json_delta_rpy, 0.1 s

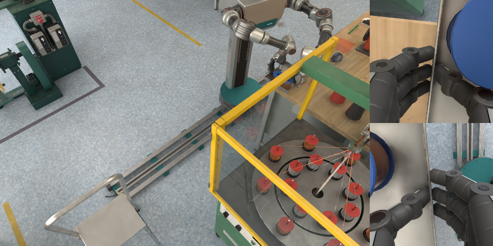R 487 -109 944, -4 -23 -97, -95 -28 10, 0, tips 0 -9 144, 23 6 146, 0 6 146, -23 6 146. L 677 -50 945, 16 -16 -97, -94 -32 -10, 0, tips 0 10 144, 23 -5 146, 0 -5 146, -23 -5 146. Base. Camera 1645 -1191 2277, -58 19 -79, 38 92 -5

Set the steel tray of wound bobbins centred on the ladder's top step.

{"right": {"position": {"x": 0.4, "y": 0.2, "z": 9.1}}, "left": {"position": {"x": 0.2, "y": 0.2, "z": 9.5}}}
